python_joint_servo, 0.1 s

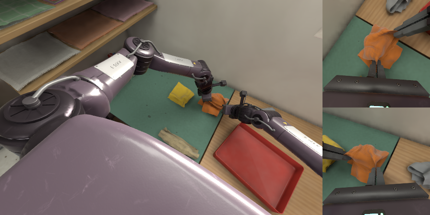R joints 65 27 -98 70 -22 -18 -93, 649 -50 90, 55 34 -76, 53 -85 1, 3. L joints 75 19 -108 61 -37 -5 -109, 648 61 89, 36 -26 -90, -84 -51 -19, 2. Torso joints 852. Base. Head 35 59. Camera 113 39 747, 41 29 -86, 57 -82 0
right.servo_j([1.128, 0.472, -1.707, 1.230, -0.382, -0.308, -1.626])
right.gripper.move(0.003)
left.servo_j([1.316, 0.327, -1.884, 1.059, -0.651, -0.089, -1.895])
left.gripper.move(0.002)
torso.move(0.852)
base.move(0.000, 0.000, 0.000)
head.move(0.608, 1.037)

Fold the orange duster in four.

right.servo_j([1.117, 0.483, -1.716, 1.252, -0.384, -0.317, -1.628])
left.servo_j([1.297, 0.298, -1.859, 1.024, -0.723, -0.085, -1.815])
left.gripper.move(0.003)
